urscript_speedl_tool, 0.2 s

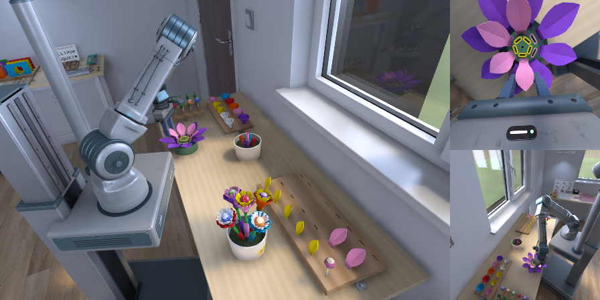R -304 639 1049, 6 100 -1, -20 0 -98, 39. Base. Camera 704, -5 59 81, 100 9 0

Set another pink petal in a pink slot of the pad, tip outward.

speedl(in_tool([0.021, 0.003, 0.004, -0.02, -0.45, 0.01]), a=5)
rq_move(166)
set_base([0.000, 0.000, 0.00])
